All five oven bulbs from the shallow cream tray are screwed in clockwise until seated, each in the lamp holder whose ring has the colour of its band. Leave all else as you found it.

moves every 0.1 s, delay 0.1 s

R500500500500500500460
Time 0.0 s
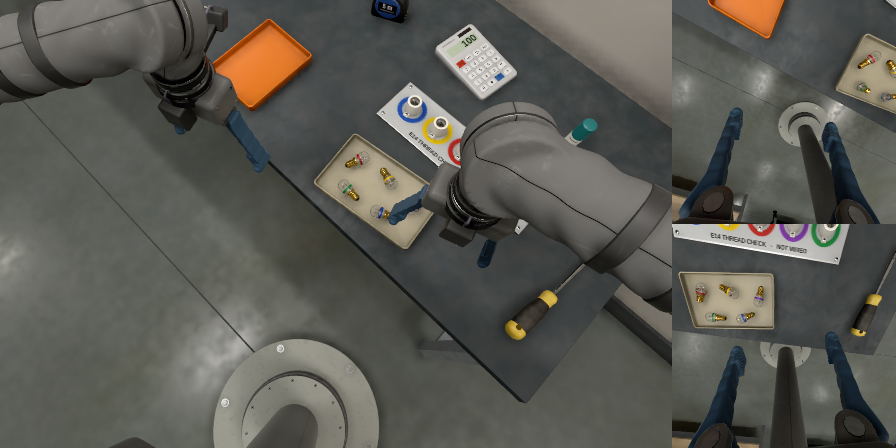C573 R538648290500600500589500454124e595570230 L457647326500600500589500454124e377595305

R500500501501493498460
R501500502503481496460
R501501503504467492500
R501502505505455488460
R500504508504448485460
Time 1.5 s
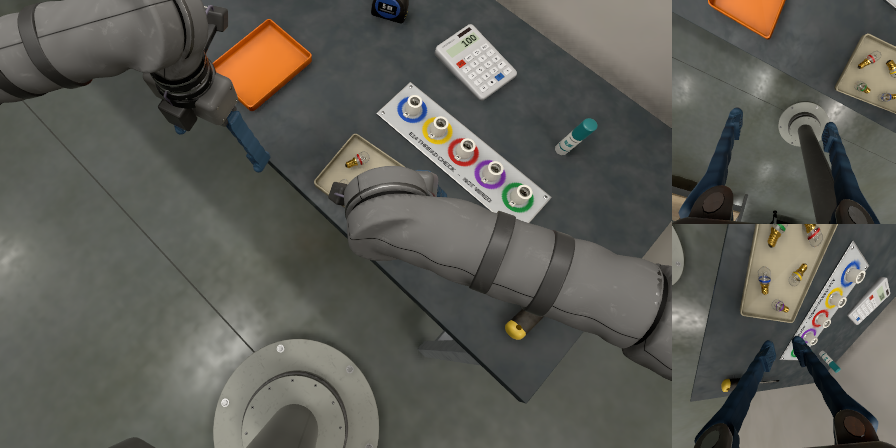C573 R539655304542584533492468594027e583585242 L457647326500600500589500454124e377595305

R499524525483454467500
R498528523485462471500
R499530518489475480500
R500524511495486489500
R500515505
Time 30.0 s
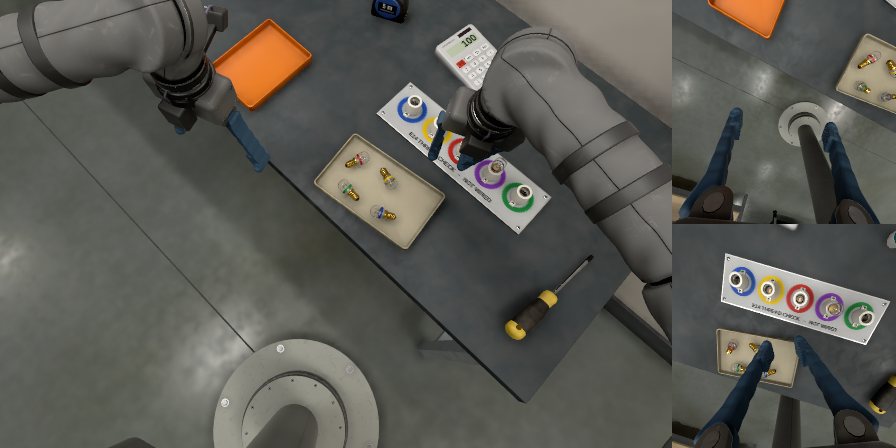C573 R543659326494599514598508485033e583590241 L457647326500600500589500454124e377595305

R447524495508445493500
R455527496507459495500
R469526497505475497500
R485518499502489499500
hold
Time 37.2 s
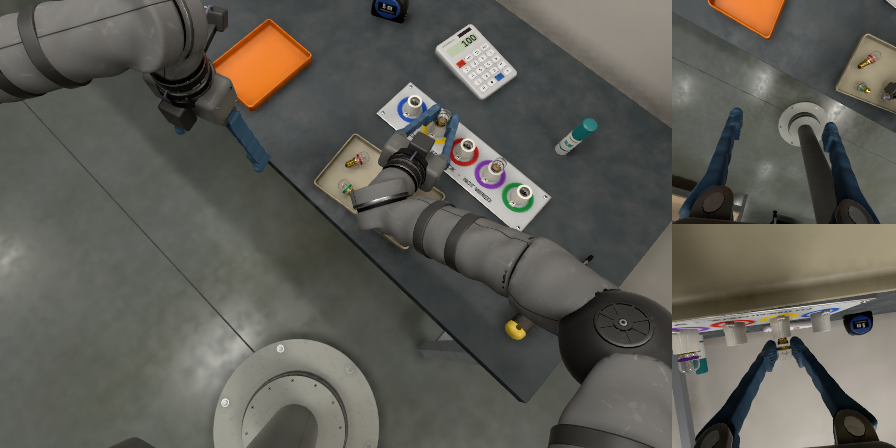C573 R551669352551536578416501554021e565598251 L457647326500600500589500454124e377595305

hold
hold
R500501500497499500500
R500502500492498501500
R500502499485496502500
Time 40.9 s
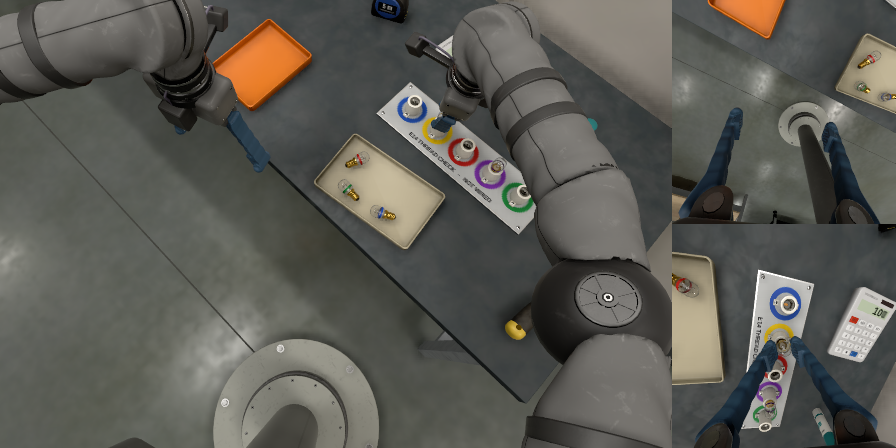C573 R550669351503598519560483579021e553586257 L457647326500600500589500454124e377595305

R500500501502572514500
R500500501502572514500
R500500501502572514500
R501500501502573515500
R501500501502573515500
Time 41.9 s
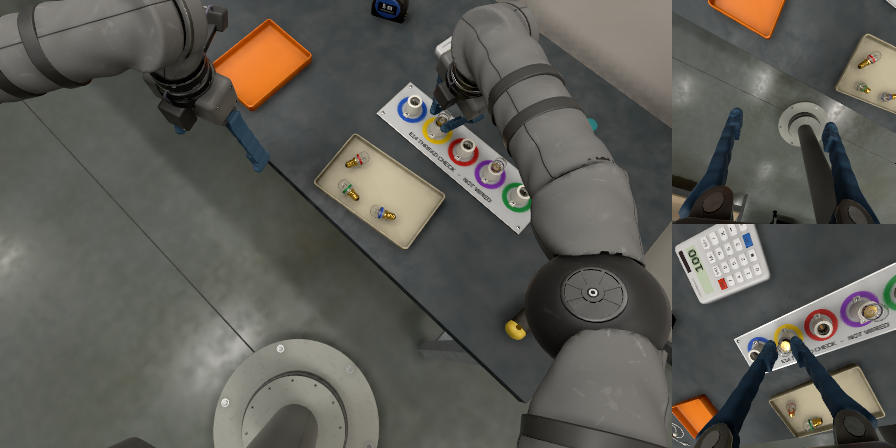C573 R550669351503598518527517405021e552585258 L457647326500600500589500454124e377595305

R500500501503573514500
R500500501503573514500
R500500501503568513510
R500500501502548510500
R500500501501525505500
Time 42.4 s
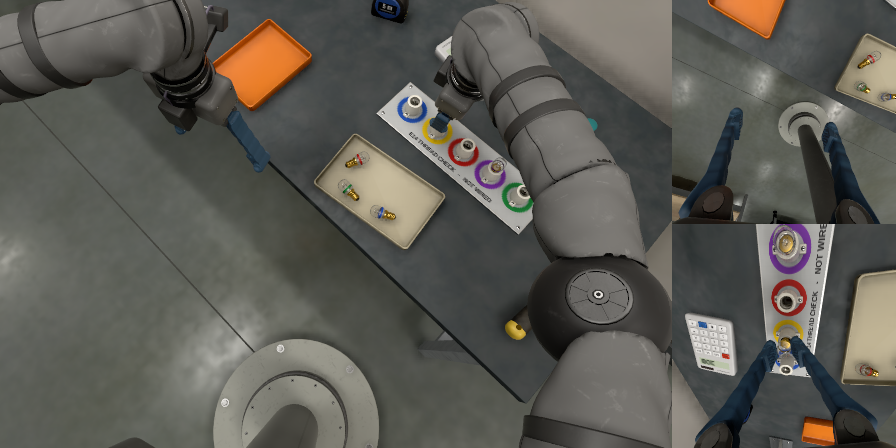C573 R550670351503598519431516429022e552585258 L457647326500600500589500454124e377595305

hold
R500501500500497500500
R500500500499476495500
R500500500499452491500e501501500
R500500499498435487500e502501499
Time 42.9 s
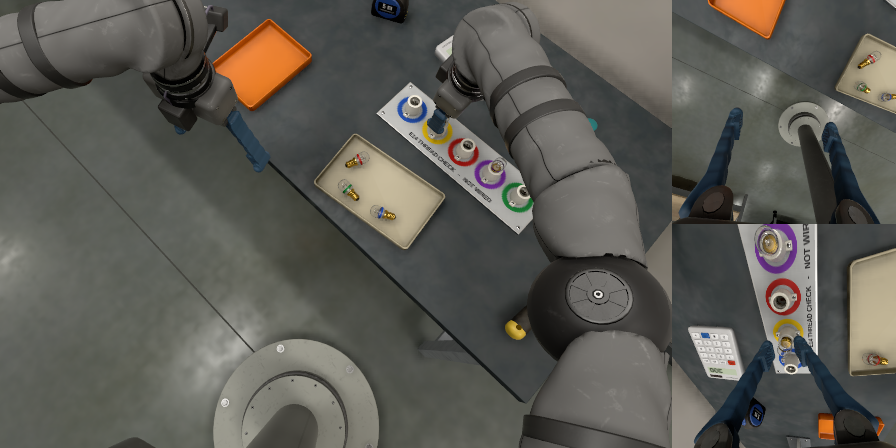C573 R550670351503598519445517418031e552586258 L457647326500600500589500454124e377595305

R500500499498429486500e503501499
R501500500498428486500e503503499
R500500500498427486500e502504499
R500500501498427486500e501505499
R500500500498427486500e501505499
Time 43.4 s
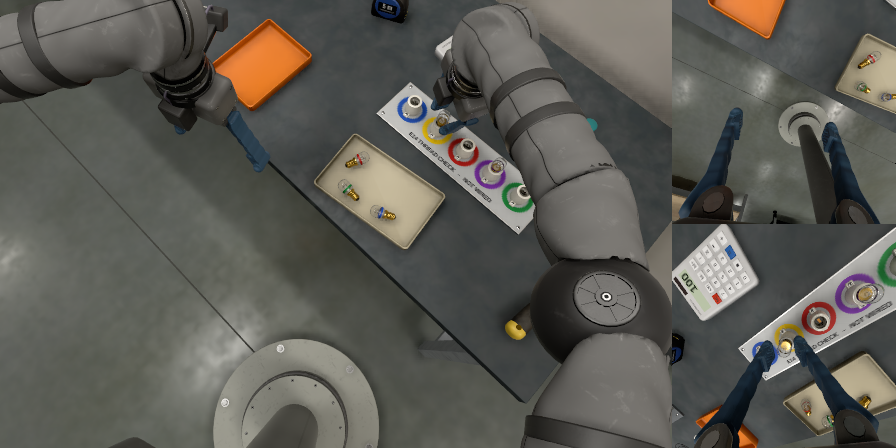C573 R550669351503598519550515415031e553587257 L457647326500600500589500454124e377595305

R500501500498428486500e500505499
R500500500498428486500e501504499
R499500500498428486500e500504499
R500500500498427486500e501504499
R500500500498427486500e501504499
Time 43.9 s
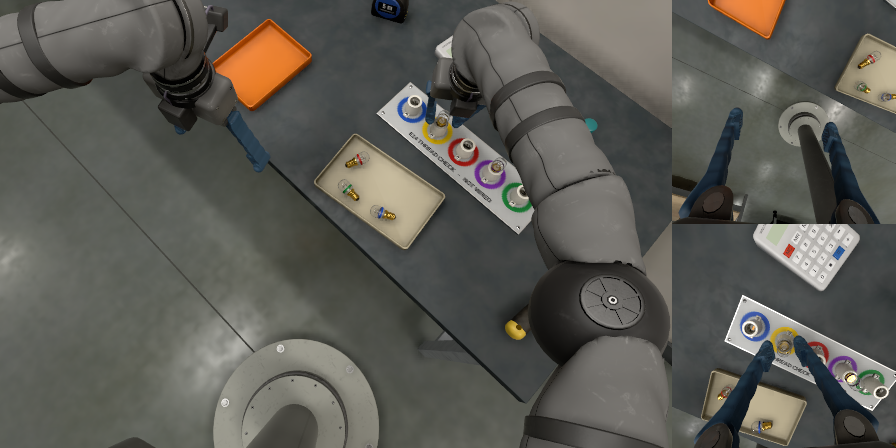C573 R550669351503598519600496506031e554589257 L457647326500600500589500454124e377595305

R500500500498428486500e501504499
R500500500498428486500e501503499
R500501500498428486500e501503499
R500500500498427486500e501503499
R501500500498427486500e501503499
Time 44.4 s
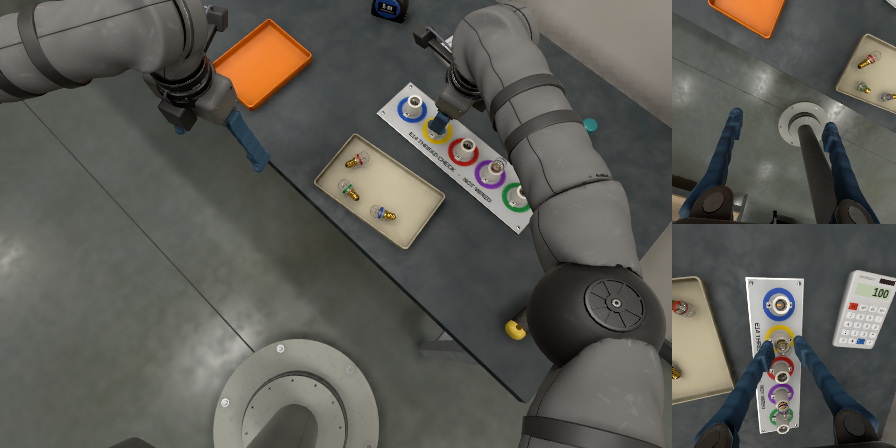C573 R550670351502598519538482591031e554590257 L457647326500600500589500454124e377595305

R501500500498427486500e501503499
R501500500498428486500e500503499
R500500501499428486500e500503500
R500500501499428486500e500503500
R499500501498427486500e500503500
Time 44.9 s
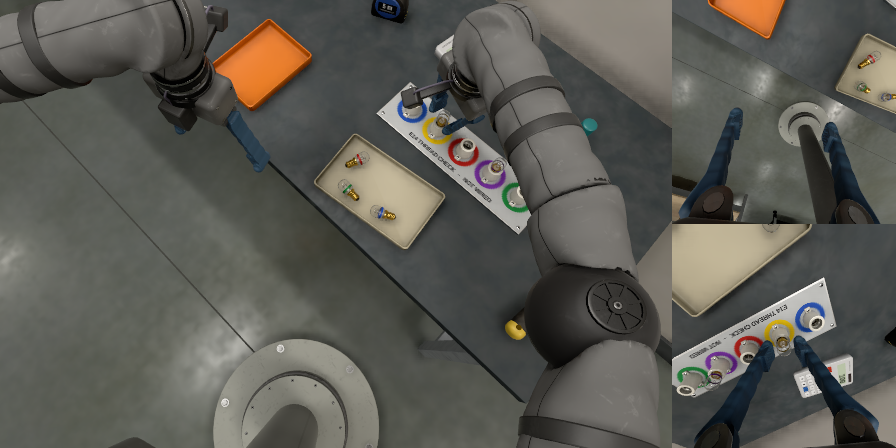C573 R550669351502598519434487574031e554591257 L457647326500600500589500454124e377595305

R500500500498431487486e500503500
R499500500499452491500
R500500500500475495500
hold
R500500500500503501500
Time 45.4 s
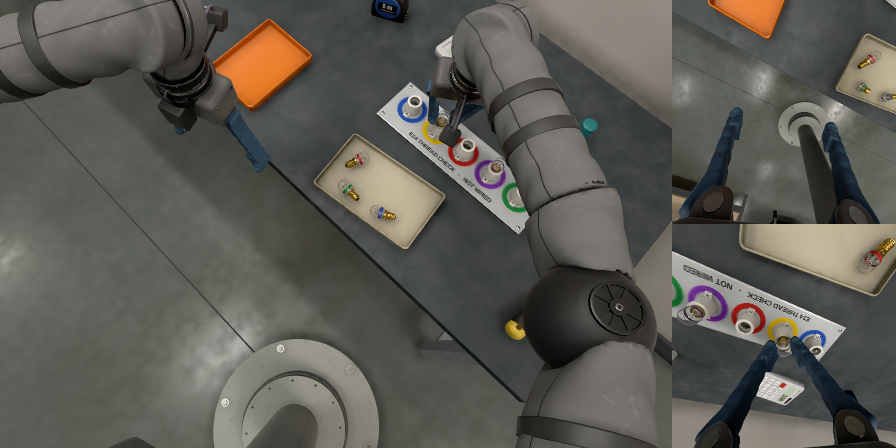C573 R550670351502598519402499518021e554592256 L457647326500600500589500454124e377595305

R501500500500525505500
R500500500501548509500
R500500500502565512500
R500500500502571514500e502496500
R500500500502572515500e501495500
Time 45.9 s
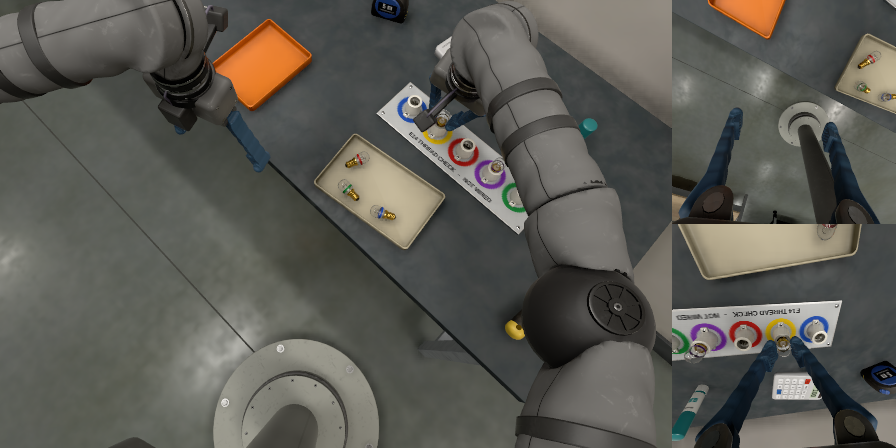C573 R550670351503598519435488575021e554592257 L457647326500600500589500454124e377595305

R500500500502572515500e501495500
R500500500502572514500e502496500
R500500500502573514500e502497500
R500500501502573514500e502497500
R500500501502573514500e501497500
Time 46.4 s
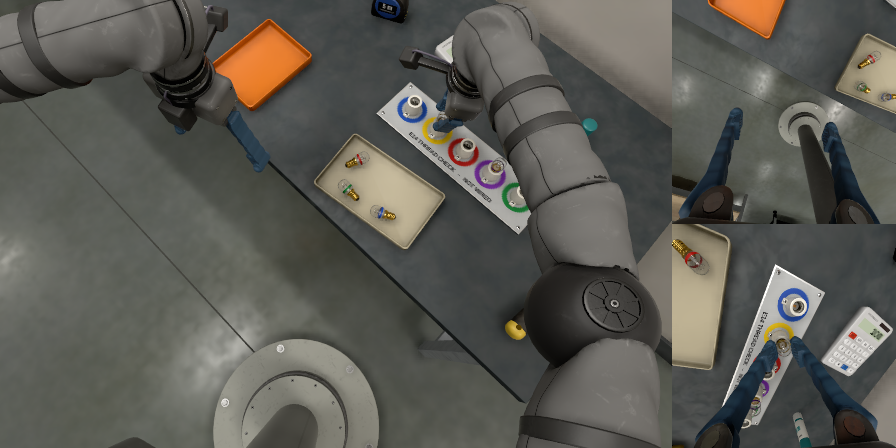C573 R550670351502598519540482590021e554590257 L457647326500600500589500454124e377595305

R500500501502573514500e500496501
R500500501502573514500
R500500501502573514500
R500500501502572514500
R500499501502572514500
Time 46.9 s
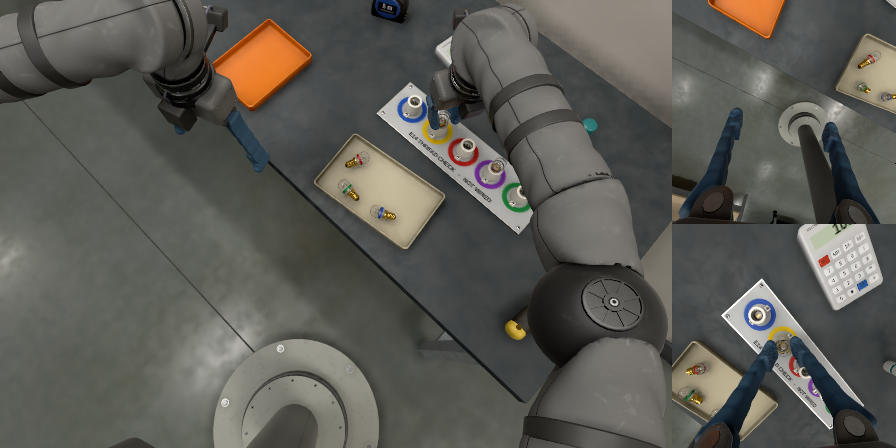C573 R550670351503598519600496504021e554589257 L457647326500600500589500454124e377595305

R501499501502572514500e498495501
R501500501502573514500e498494501
R501500501503573514500e499494501
R501500501503573514500e500495500
R500500501503573515500e501495500
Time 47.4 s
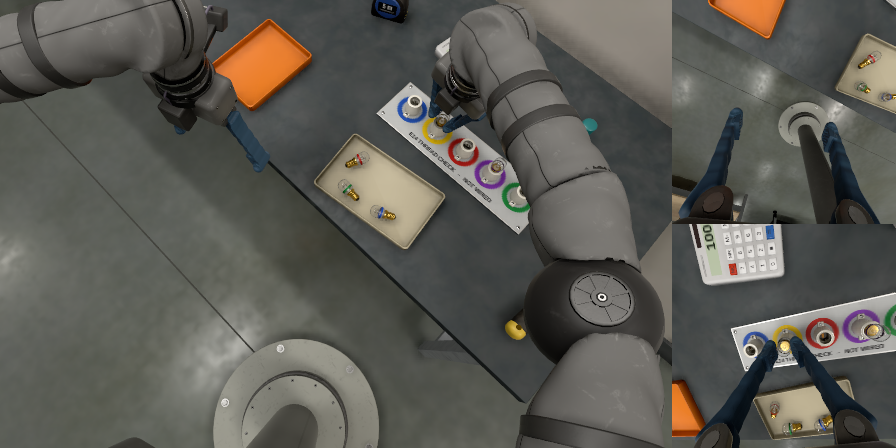C573 R550670351503598518548515414021e552587258 L457647326500600500589500454124e377595305

R500500501503573515500
R500500501503573514500
R500500501503572514500
R500500501502568513510
R500500501502548510500
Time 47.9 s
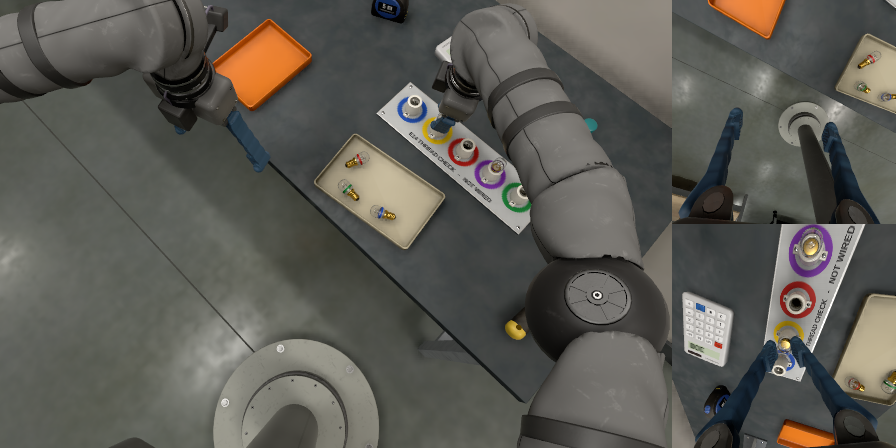C573 R550670351502598519443517419021e552586258 L457647326500600500589500454124e377595305

R500500501501525505500
hold
hold
hold
hold
R500500499500496499500
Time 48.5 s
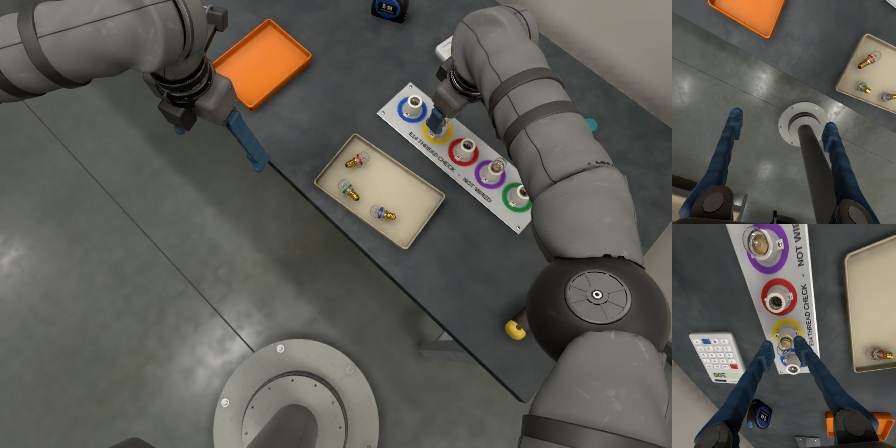C573 R550670351502598519426515434031e552586258 L457647326500600500589500454124e377595305

R500500499499478495500e499498500
R501500500499456491500e499499500
R500500500498440488500
R501500500498434488500
R501500500498433487500
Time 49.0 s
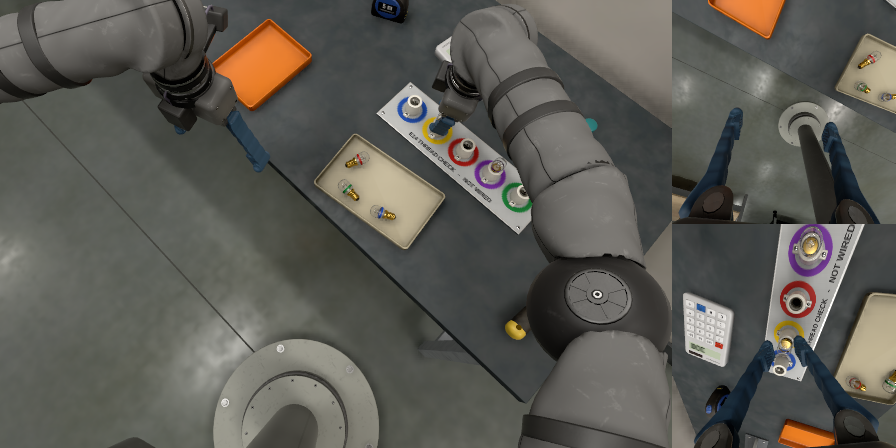C573 R550670351503598519480519404031e552586258 L457647326500600500589500454124e377595305

R501500500498433487500
R500500500498433487500
R499501500498433487500e501502500
R500500500498433487500e501501500
R500500500498433487500e501501500
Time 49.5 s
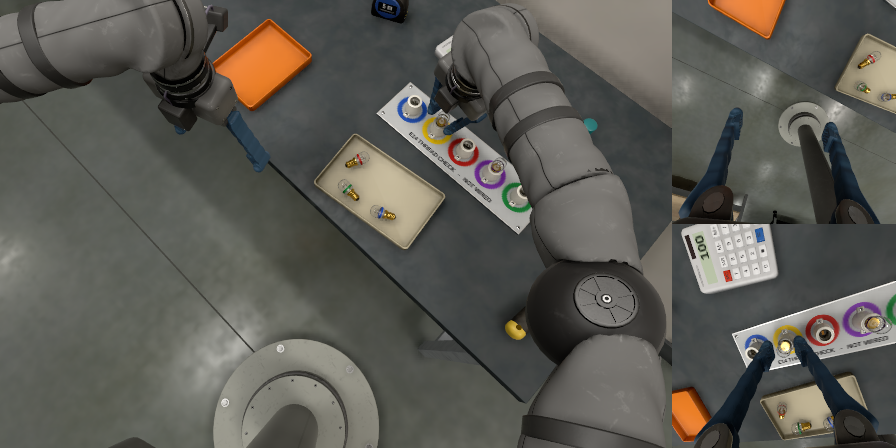C573 R550670351503598519574511434031e553588257 L457647326500600500589500454124e377595305

R500500500498433487500e501503499
R500500500498433487500e501503499
R499500500498433487500e501503499
R500500500498432487500e501503499
R500500500498432487500e501504499
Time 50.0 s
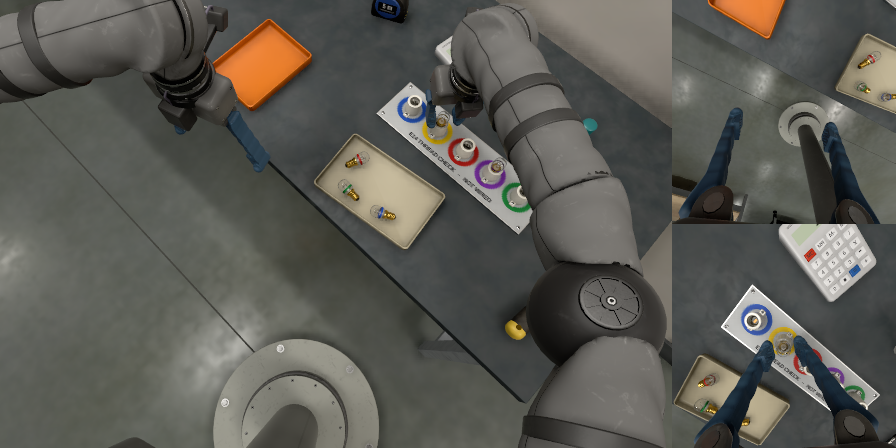C573 R550670351503598519596492528031e554589257 L457647326500600500589500454124e377595305

R500500500498433487500e501503499
R500500500498433487500e501503499
R500500500498433487500e501503499
R501500500498433487500e501503499
R500500500498433487500e501503499
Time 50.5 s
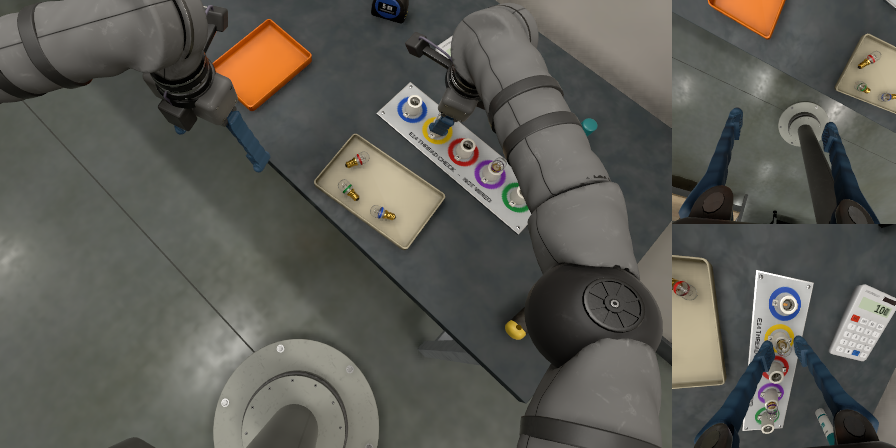C573 R550670351503598519523481595031e554591257 L457647326500600500589500454124e377595305

R500501500499433487500e500503499
R500501501499433487500e500503500
R500500501498433487500e500503500
R500499500498433487500e499502500
R500500500498433487500e500502500
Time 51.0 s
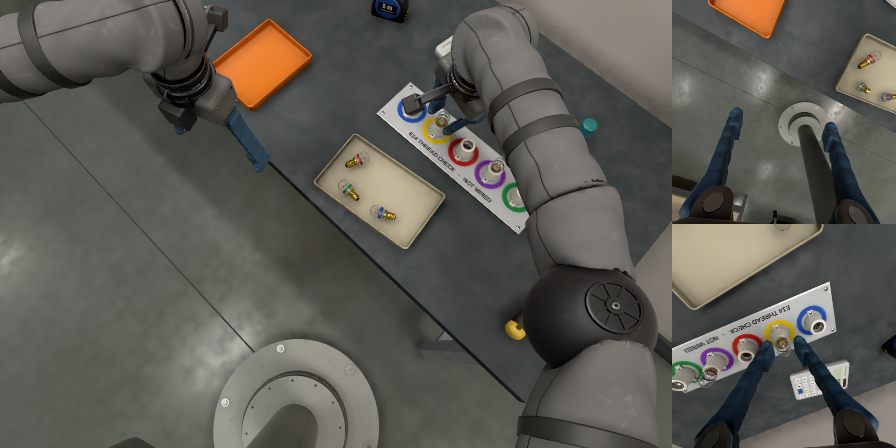C573 R550670351503598519428489569031e554592257 L457647326500600500589500454124e377595305

R500500500498436488482
R500500501499455492500
R500500501500477496500
R500500500500493499500
hold
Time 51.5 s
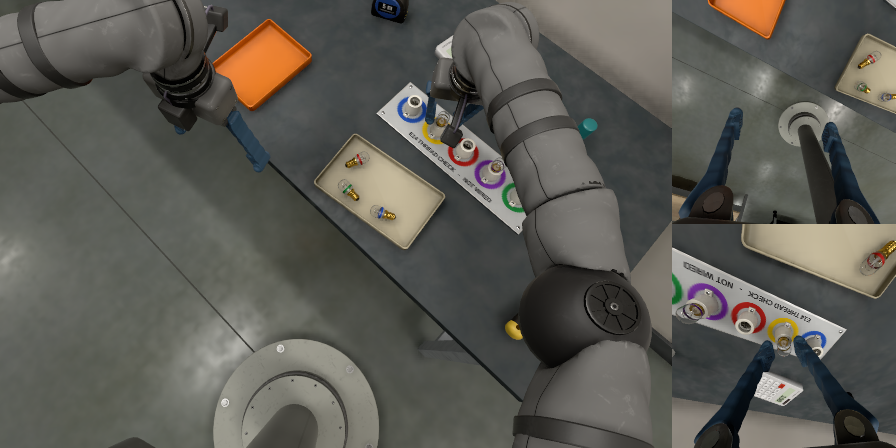C573 R550670351502598519401499516021e554593257 L457647326500600500589500454124e377595305

hold
R500500500500504501500
R500500500501524504500
R500500499501546509504
R500500499502563513500
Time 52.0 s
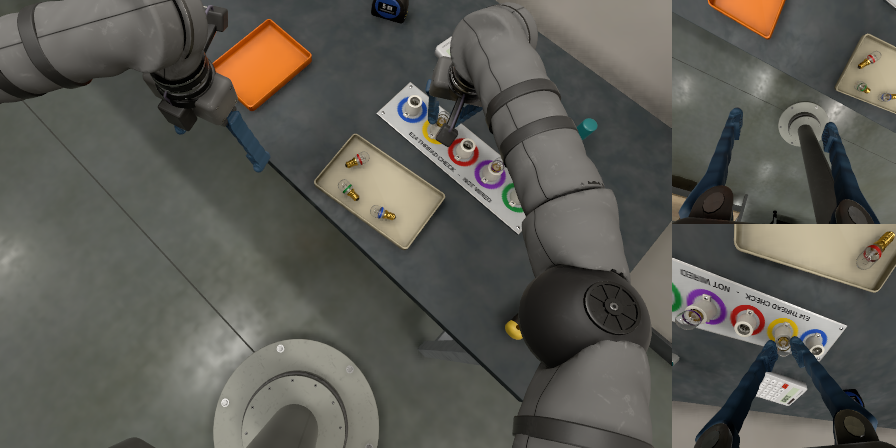C573 R550670351504598519408496539020e554593257 L457647326500600500589500454124e377595305

R500500499502568514500e502496500
R500500500502570514500e501495500
R500500500502570514500e501495500
R499500500503570514500e503496500
R499500500503570514500
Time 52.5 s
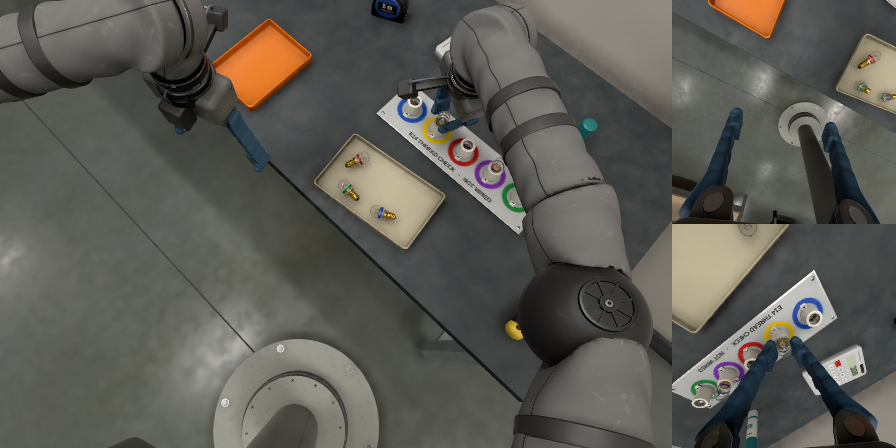C573 R550670351503598518489482598021e553591257 L457647326500600500589500454124e377595305

R499500500503570514500
R499500501503570514500
R499500501503570514500
R500500501502570514500e498495501
R500500501502570514500
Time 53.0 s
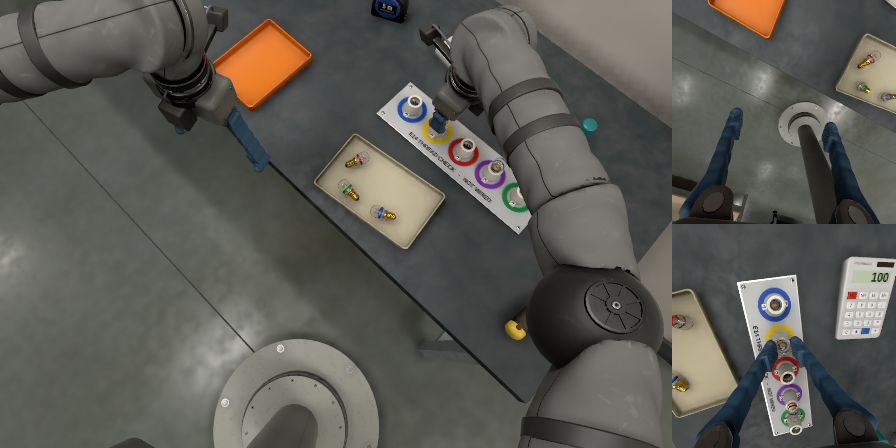C573 R550671351503598519582487555021e554590257 L457647326500600500589500454124e377595305

R500499501502570514500
R500499501502570514500
R500499501502570514500
R501499501502570514500e497496501
R501500501502570514500e498495501
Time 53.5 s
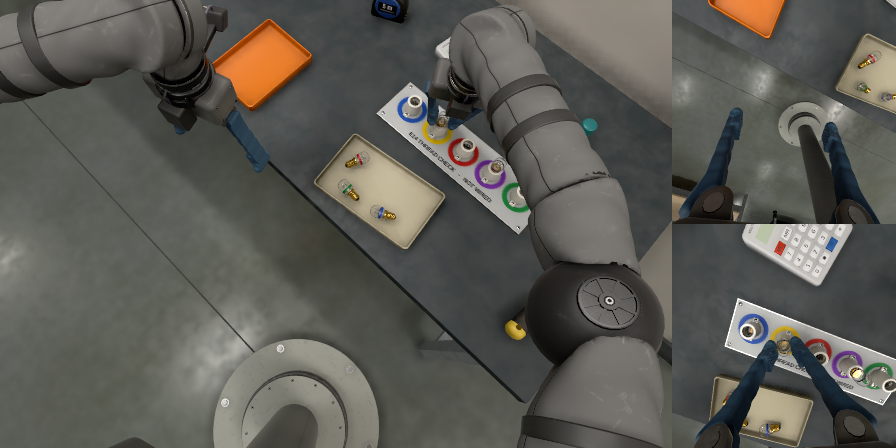C573 R550671351503598518589505455020e553589257 L457647326500600500589500454124e377595305

R501500501503570514500e500494501
R501500501503570514500
R501500501503571514500
R501500501503571514500
R501500501503570514500
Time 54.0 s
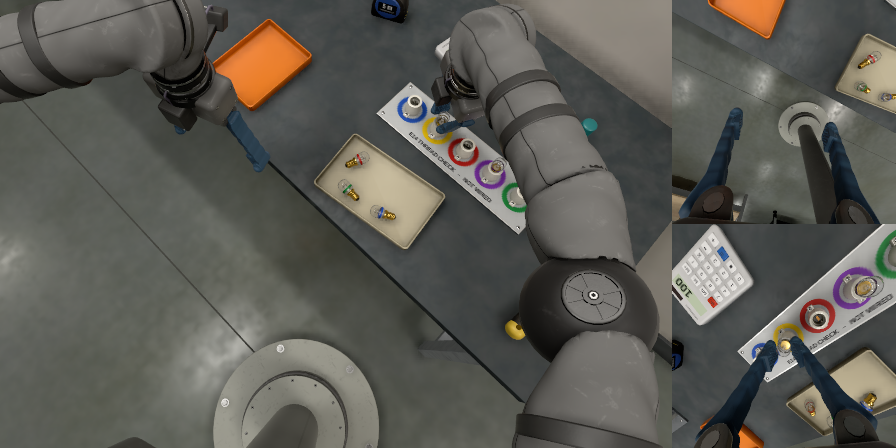C573 R550671351503598518502518402021e551588258 L457647326500600500589500454124e377595305

R501500501503568513500e503493500
R501499500503558511500
R500499500502546508490
R500499501501528505500
hold
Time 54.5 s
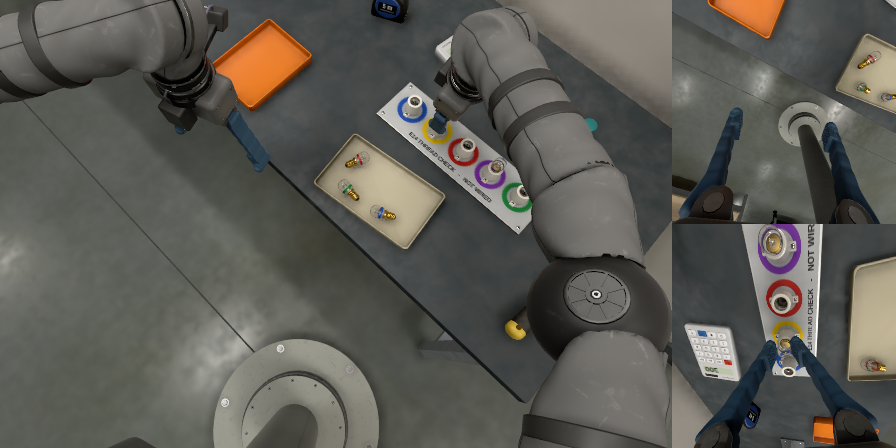C573 R550671351503598519429515431021e552586258 L457647326500600500589500454124e377595305

hold
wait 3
R500499501501501500513
hold
hold
R500500501500501500500
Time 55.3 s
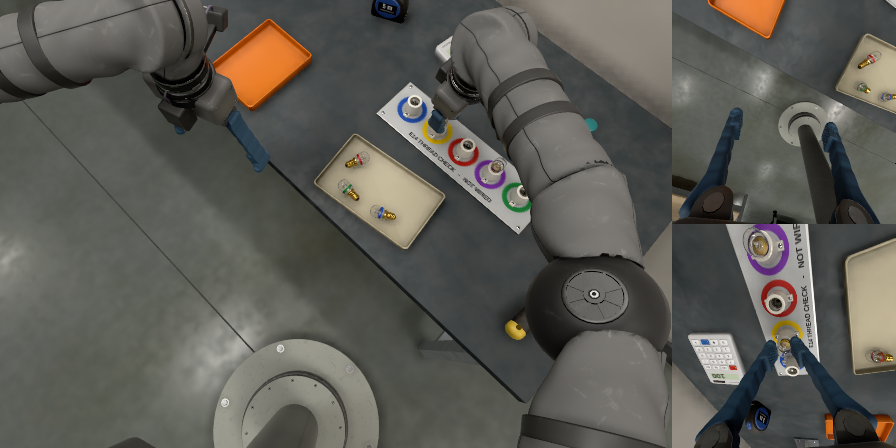C573 R550671351503598519427515434031e552585258 L457647326500600500589500454124e377595305

R500501500
hold
hold
hold
hold
R500485500500494499503
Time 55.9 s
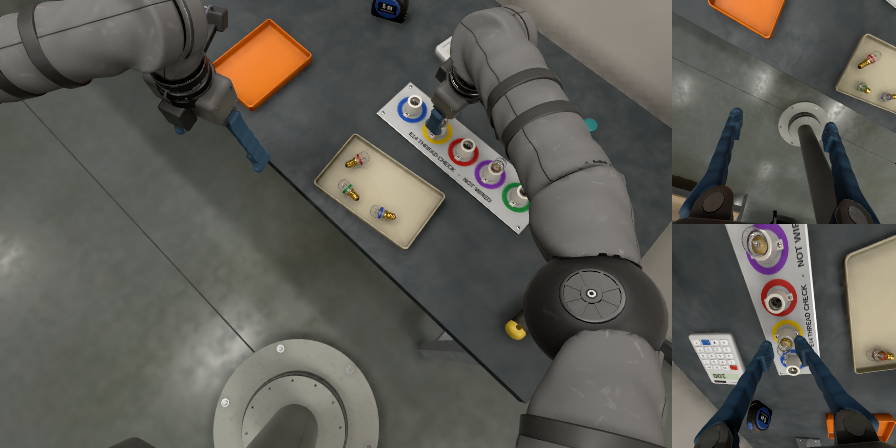C573 R550671351503598519426515434034e552586258 L457647326500600500589500454124e377595305

R499471499500486497500
R497464499499469495500
R495469497497453492500
R492478497496443491500e501490500
R491484496496439490500e499493500
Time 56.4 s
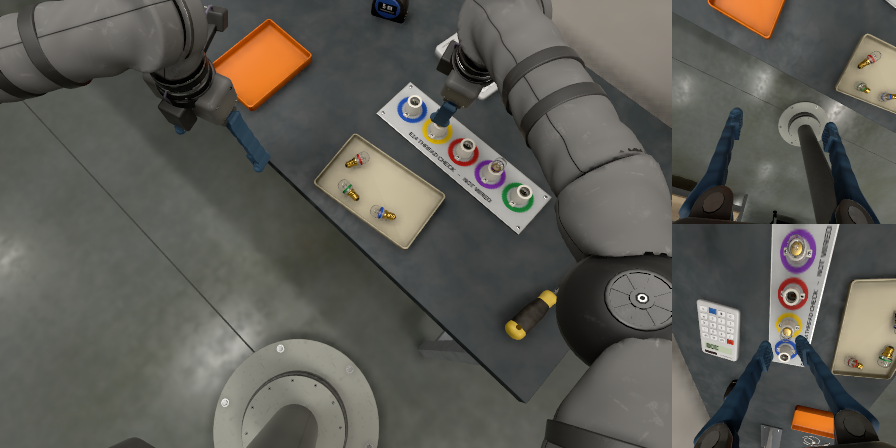C573 R548659350502598518468518407037e555579257 L457647326500600500589500454124e377595305

R490490495496438491500e498497501
R489493495496438491500
R488496495496438492500
R487497494497438493500
R485499493497438494500
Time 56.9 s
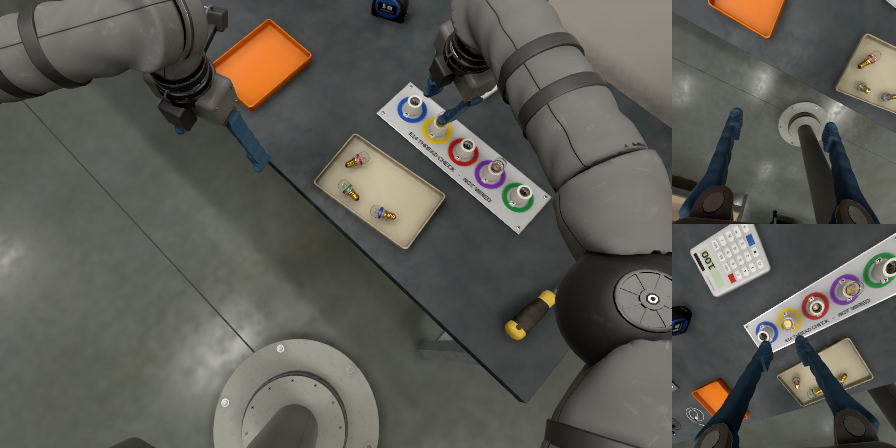C573 R543655348500599514558511419037e554579257 L457647326500600500589500454124e377595305

R485500493497438494500e497503501
R484501493497438494500e494504502
R483502493497438495500e493505502
R482503492498438496500e494507502
R481504492498437497500e494507502
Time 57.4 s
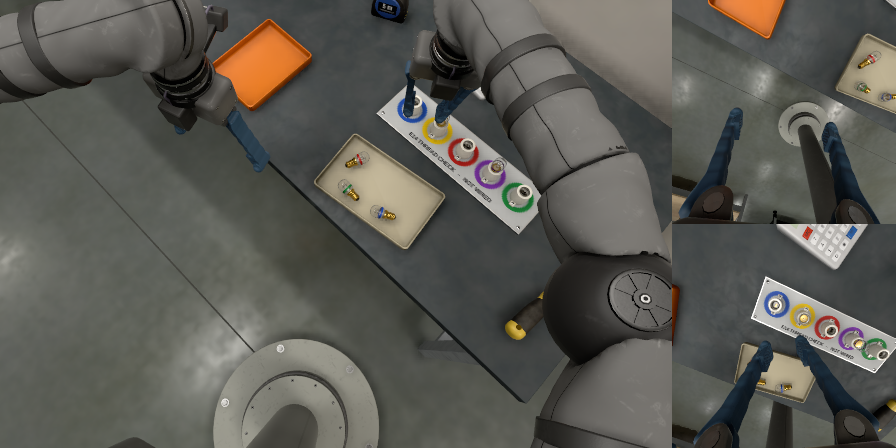C573 R537656345498600509599503490037e553580258 L457647326500600500589500454124e377595305

R479505492499437497500
R478506491499437498500
R478507490499438499500
R477508490499438499500
R476509489500438500500e491510502
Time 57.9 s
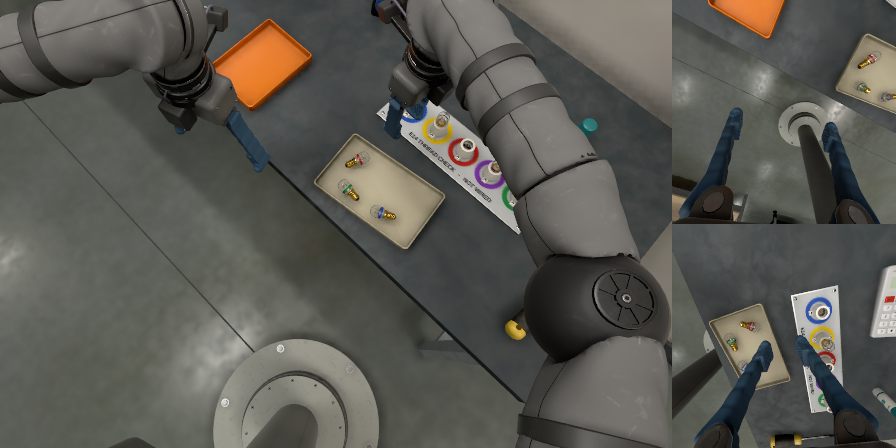C573 R527658341495600503559501581037e551585258 L457647326500600500589500454124e377595305

R473512489500437501500e490510502
R471515488500437502500
R470520487500440502500
R474523489501453502500
R480524492501469502500
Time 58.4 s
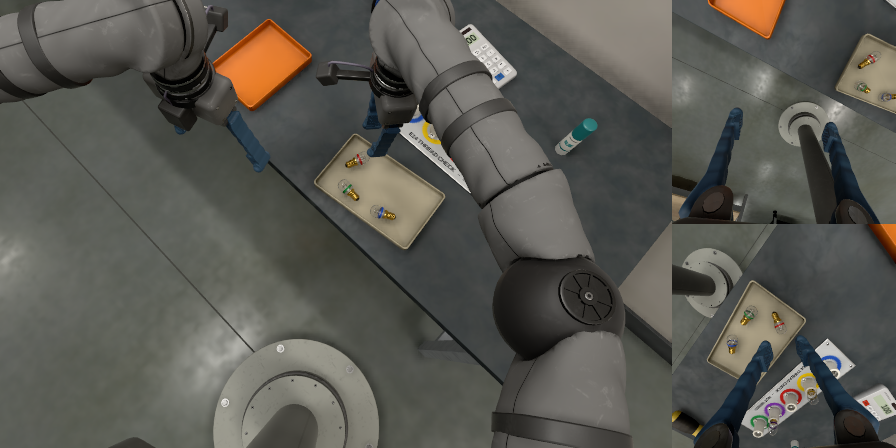C573 R515665336492600497473501596037e546592259 L457647326500600500589500454124e377595305

R490518496501484501500
hold
R499502500
hold
hold
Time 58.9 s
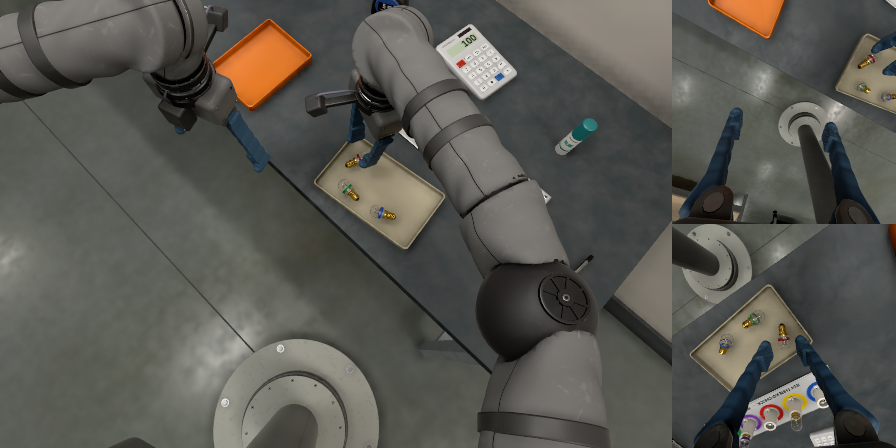C573 R512670335492600497460500592037e545595259 L457647326500600500589500454124e377595305

R501506500500501500500
R501512500
R501518500499501500500
R500519500
R500518500
R500517500
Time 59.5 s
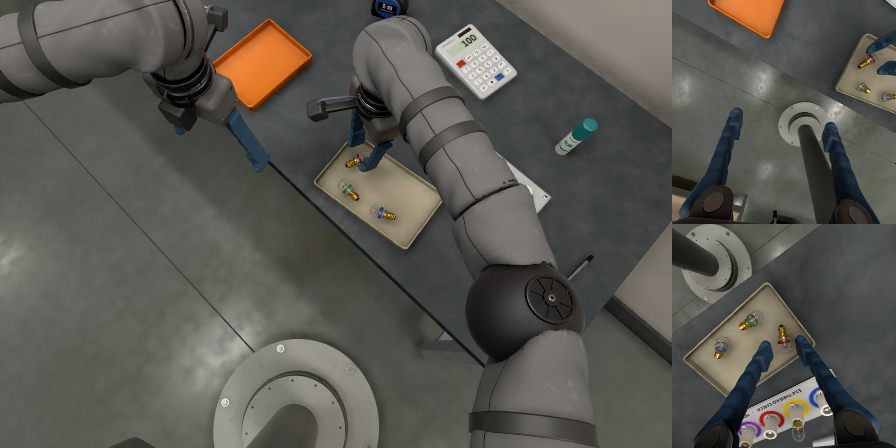C573 R512676335492600496461500592037e541598258 L457647326500600500589500454124e377595305

R500513500
R500509501
R500505501
hold
hold
